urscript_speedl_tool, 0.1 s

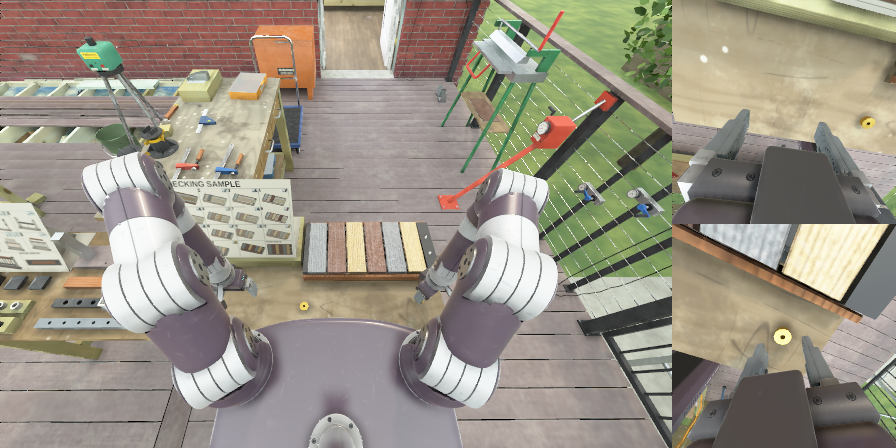R 304 818 281, 0 100 0, 82 0 57, 50. L -314 765 270, 0 100 1, 100 0 1, 94. Base. Head 0 55. Camera 880, 0 82 57, 100 0 0

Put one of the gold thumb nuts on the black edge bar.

speedl(in_tool([0.001, -0.016, 0.085, -0.05, 0.07, 0.08]), a=5) # right
rq_move(141) # right
speedl(in_tool([0.000, 0.000, 0.000, 0.00, 0.00, 0.00]), a=5) # left
rq_move(0) # left
set_base([0.000, 0.000, 0.00])
set_head([0.00, 0.00])
